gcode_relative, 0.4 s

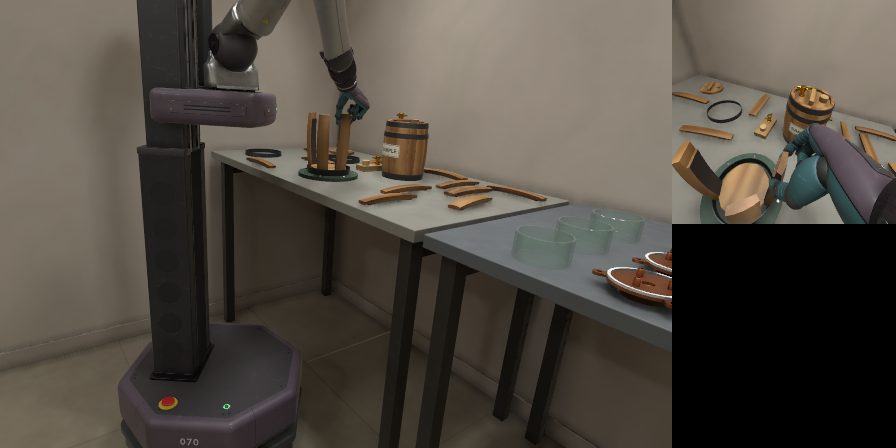R 351 239 987, -26 39 -88, 82 57 1, 17, tips 16 24 124, 16 67 125, 6 45 63, -10 43 56, -22 42 51. Base. Camera 331 -1135 1073, 1 96 -29, 100 1 6

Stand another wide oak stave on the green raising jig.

G91 G1 X-1.1 Y1.3 Z-5.3 A-0.5 B-0.5 C-0.1 S2.5
